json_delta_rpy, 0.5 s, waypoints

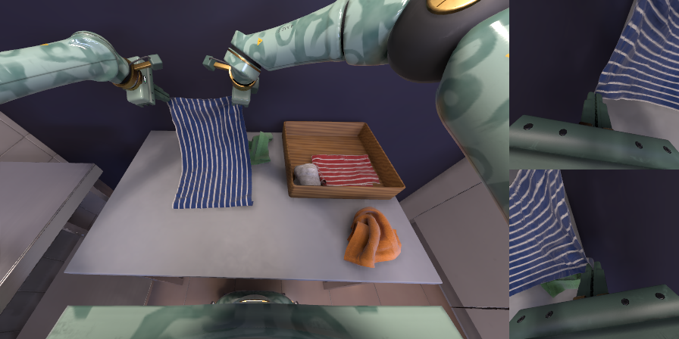R 680 51 1045, 63 16 -76, 78 -7 63, 2. L 683 295 1045, 63 -17 -76, -78 -9 -62, 1. Base. Head 0 52. Camera 153 0 1337, 62 0 -79, 0 -100 0

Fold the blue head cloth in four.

{"right": {"position": {"x": 6.3, "y": 0.2, "z": -0.7}, "rotation": {"roll": -0.4, "pitch": -1.0, "yaw": 0.1}, "grip": 0.05}, "left": {"position": {"x": 6.9, "y": -0.3, "z": -0.1}, "rotation": {"roll": 0.1, "pitch": -1.0, "yaw": 0.1}, "grip": 0.00}, "base": {"forward": 0.0, "left": -0.1, "turn_left": 0.0}, "head": {"pan": 0.1, "tilt": 0.0}}
